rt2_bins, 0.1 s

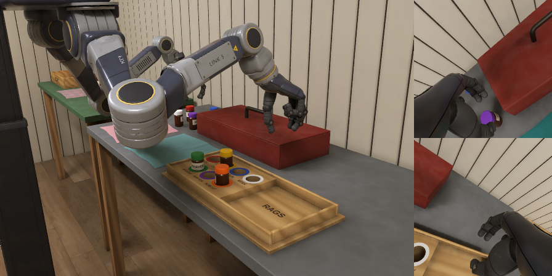R 452 -420 204, 0 0 -100, 98 -20 0, 42, tips 15 18 124, 24 75 125, 6 76 125, -10 40 66, -21 39 60. L 592 230 152, -1 0 -100, -100 6 1, 45, tips 15 -17 124, 24 -77 125, 7 -77 125, -10 -40 66, -21 -39 60. Base. Camera -177 -1068 474, 51 80 -32, 84 -55 -4

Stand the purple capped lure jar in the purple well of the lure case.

0 128 128 128 128 128 128 143 128 128 128 128 128 128 128 128 128 128 128 128 128 128 128 134 140 116 127 127 132 134 128 128 128 128 128 128 128 128 128 128 128 128 128 128 128 128 128 128
